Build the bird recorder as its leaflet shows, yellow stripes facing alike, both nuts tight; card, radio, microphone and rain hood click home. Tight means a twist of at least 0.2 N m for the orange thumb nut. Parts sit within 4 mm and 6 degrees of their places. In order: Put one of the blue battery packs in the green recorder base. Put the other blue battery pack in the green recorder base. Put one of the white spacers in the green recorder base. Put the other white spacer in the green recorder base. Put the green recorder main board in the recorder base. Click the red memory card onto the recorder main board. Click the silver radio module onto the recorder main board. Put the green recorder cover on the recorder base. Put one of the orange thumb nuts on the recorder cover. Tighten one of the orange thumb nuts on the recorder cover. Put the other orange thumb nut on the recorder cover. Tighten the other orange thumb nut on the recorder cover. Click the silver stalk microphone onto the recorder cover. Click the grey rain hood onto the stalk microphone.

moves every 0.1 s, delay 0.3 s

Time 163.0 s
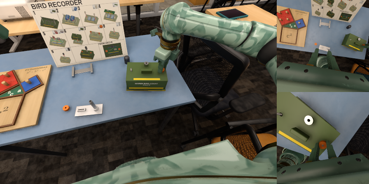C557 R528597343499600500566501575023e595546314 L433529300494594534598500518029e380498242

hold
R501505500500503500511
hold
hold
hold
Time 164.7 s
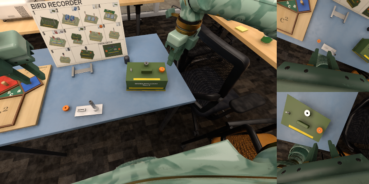C557 R539574335494600505579501562034e610531306 L425568301492599515589500546029e374518246

R526460483509522503500 L490552501495489496500
R526460483509522502500 L492544501496490496500
R526459482508521502500 L494534501497492497500
R526460482506514501500 L496518501
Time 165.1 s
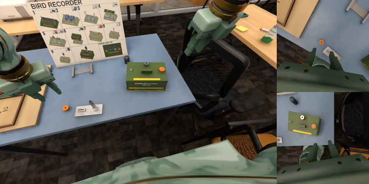C557 R549557328492597521594501533034e620524294 L421592301496600504580500560044e373529248

R525462482503508500500 L499505500
R519471486
R513480490500501499500e504486485
R509485493e504482482
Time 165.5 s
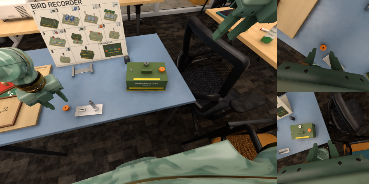C557 R562538320496594534600502508034e626519284 L418604302499600500574500568044e373534249

R505491496e503488487
R502497498e501497496
L500500500
hold
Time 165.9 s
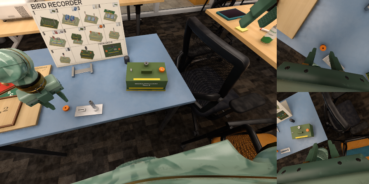C557 R566531317497594534600501507034e628513278 L418604302499600500574500567044e373534249

hold
L500501499
L501510500
L502519500
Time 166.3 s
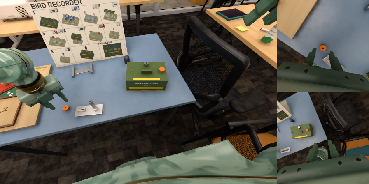C557 R566531316497594534600501507034e628513278 L418604302499600500574500567044e373534248

L501519500
L500515500
L501513499
L501512499
